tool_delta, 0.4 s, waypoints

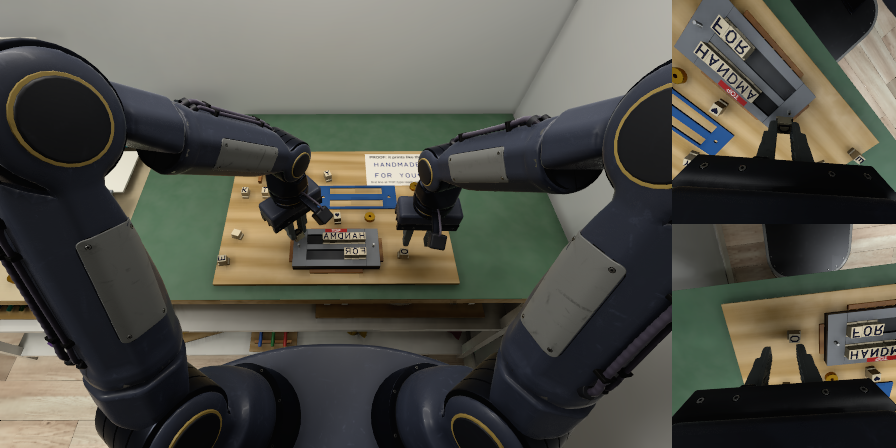R 168 597 340, 0 100 0, -100 0 2, 33. L -84 598 363, 0 100 -1, -76 -1 -65, 17. Base. Head 0 58. Camera 1497, 0 84 54, 100 0 0

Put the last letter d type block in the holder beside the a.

R500496500501500504500 L517473499500500418483
